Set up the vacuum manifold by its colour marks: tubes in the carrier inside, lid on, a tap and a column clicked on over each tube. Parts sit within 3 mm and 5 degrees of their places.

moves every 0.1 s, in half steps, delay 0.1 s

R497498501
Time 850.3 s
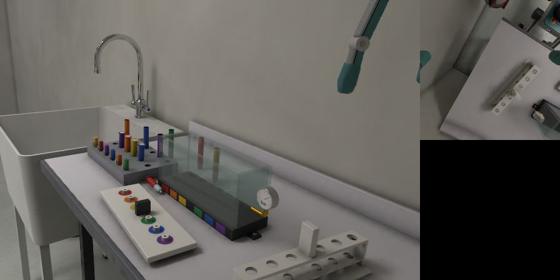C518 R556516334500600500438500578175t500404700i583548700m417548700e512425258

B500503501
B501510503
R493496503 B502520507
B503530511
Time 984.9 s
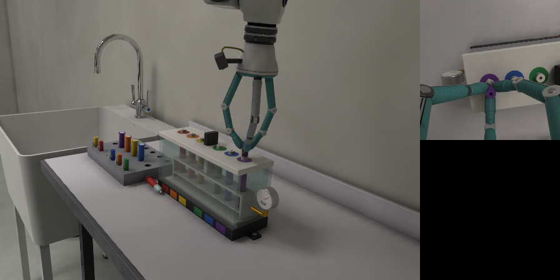C518 R522562420497600504498496600007t500491697i510505697m492505697e470485343

R497496500
R496496498
R496496498
R496496498
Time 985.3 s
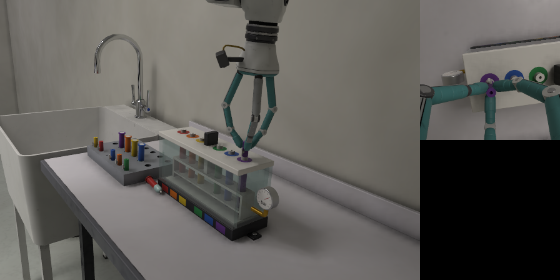C518 R522561420496600504498496600006t500491697i510505698m493505697e470485343

hold
hold
R497494500
hold
Rt500512497i481490493
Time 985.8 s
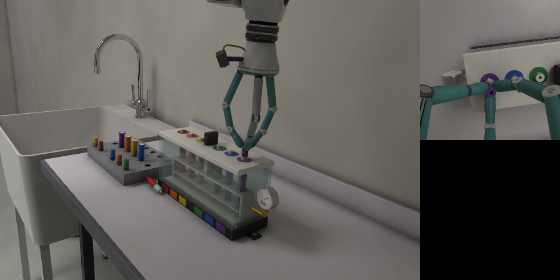C518 R522561420496600504498496600006t500491697i510505698m492505697e470485343

hold
R494496500
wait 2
R497498500t500506498i490495497m508495497
Rt500501500i501500500m501500500
Rt500499500m499500500
Rt500498500i501501500m499501500
R496496501t500498500i501501500m498501500
R496488501t500498500i502501500m498501500
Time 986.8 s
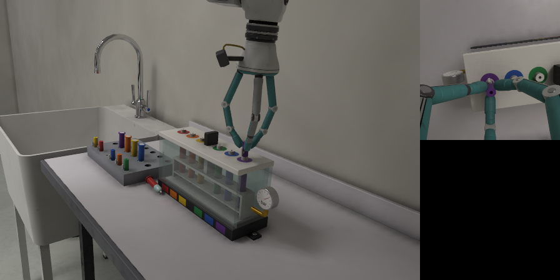C518 R522561420496600503498496600011t500489699i512506699m490506698e470485343

R491468502t500492500i507504500m493504500
R482450510t500496500i502502500m497502500
R459444529499498499500t500498501m498501501e504490507
R430452551m500500501e506490513
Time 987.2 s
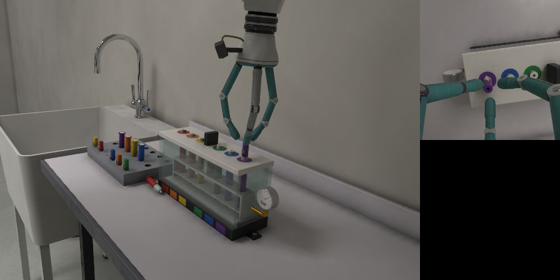C518 R521556421496600504498496600022t500483699i516509699m485509698e470484343

R408468571t500500501
R395486580499498499500
R390500584
R387508584499496499500
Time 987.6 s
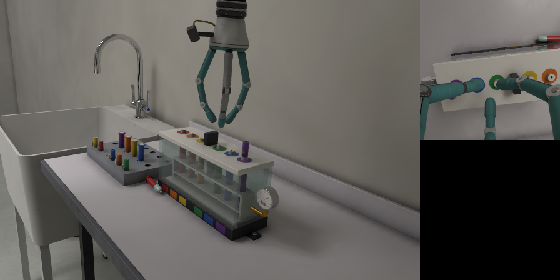C518 R506552433498600503497497600021t500483700i515509699m485509699e471483346

R388516584
R388520584
R390526584500498500500
R390528584500498500500e515522567
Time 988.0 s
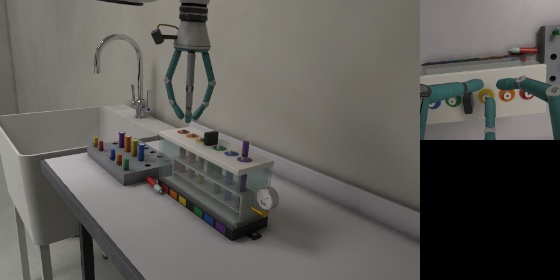C518 R488554447498600502495498600021t500483700i515509699m485509699e474487354

R390532584e513524574
R391534582499498499500
R391538582
R392542580499496499500
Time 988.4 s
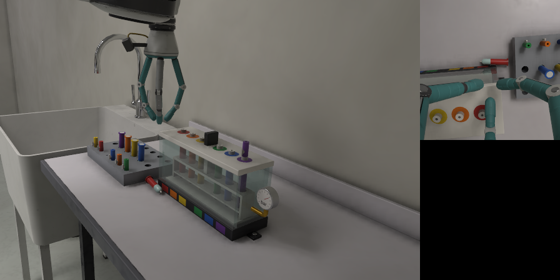C518 R471560461499600501494499600021t500483700i515509699m485509699e476491367

R395546580
R395550578
R396556576501498499500
R401562575501498499500
